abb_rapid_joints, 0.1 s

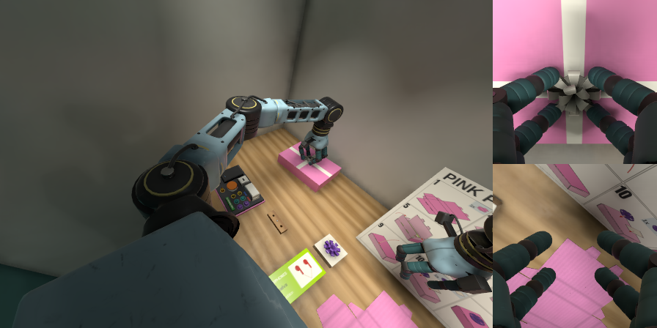R joints 82 25 -83 92 -97 94 -63, 478 -55 116, 0 0 -100, 64 -76 0, 36, tips 19 -26 131, 19 26 131, -19 26 131, -19 -26 131. L joints 86 46 -93 60 90 -83 -71, 583 370 73, 0 0 -100, -9 100 0, 23, tips 19 18 130, 19 -20 131, -19 -20 131, -19 19 131. Torso joints 641. Base. Head 60 46. Camera 96 71 562, 35 60 -72, 86 -51 0
T_ROB_R: MoveAbsJ [82.3,24.5,-82.6,92.1,-97.1,94.3,-63.3], vmax, fine, tool0;
T_ROB_R: g_MoveTo 36.3;
T_ROB_R: Set_thumb [18.5,-26.4,131.2];
T_ROB_R: Set_index [18.6,26.2,131.1];
T_ROB_R: Set_middle [-18.6,26.1,130.9];
T_ROB_R: Set_ring [-18.6,-25.9,131.0];
T_ROB_L: MoveAbsJ [85.7,46.0,-93.3,59.8,90.4,-82.8,-70.7], vmax, fine, tool0;
T_ROB_L: g_MoveTo 22.6;
T_ROB_L: Set_thumb [19.2,18.4,130.4];
T_ROB_L: Set_index [18.6,-20.4,130.7];
T_ROB_L: Set_middle [-18.6,-19.9,130.8];
T_ROB_L: Set_ring [-18.6,18.6,130.7];
Set_torso [641.4];
Set_base [0.0,0.0,0.0];
Set_head [59.6,46.0];

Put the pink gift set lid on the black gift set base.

T_ROB_R: MoveAbsJ [82.2,24.6,-82.6,92.3,-97.2,94.2,-63.2], vmax, fine, tool0;
T_ROB_R: g_MoveTo 36.0;
T_ROB_R: Set_thumb [18.5,-25.7,130.8];
T_ROB_R: Set_index [18.6,26.4,131.1];
T_ROB_R: Set_middle [-18.6,26.4,130.8];
T_ROB_R: Set_ring [-18.6,-25.8,130.9];
T_ROB_L: MoveAbsJ [90.4,54.0,-94.7,72.1,91.4,-85.7,-67.0], vmax, fine, tool0;
T_ROB_L: g_MoveTo 7.8;
T_ROB_L: Set_thumb [18.7,4.5,125.8];
T_ROB_L: Set_index [18.6,1.9,122.1];
T_ROB_L: Set_middle [-18.6,3.2,121.3];
T_ROB_L: Set_ring [-18.6,-2.3,121.8];
Set_torso [642.3];
Set_head [59.5,46.0];
